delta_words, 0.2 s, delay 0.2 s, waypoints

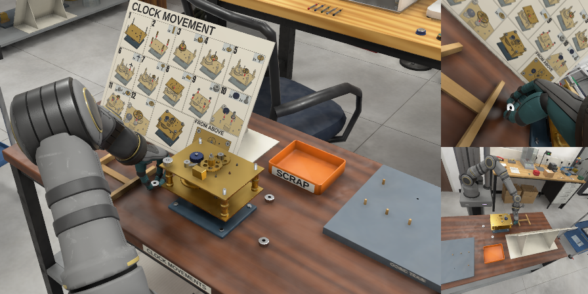R -142 689 860, 0 100 0, 73 0 68, 11, tips 13 28 105, 20 51 106, 5 50 105. Base. Camera 702, 0 57 82, 100 1 0

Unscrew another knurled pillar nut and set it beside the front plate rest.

R up 8 open 6t500497500i499503500m500502500 B500500500
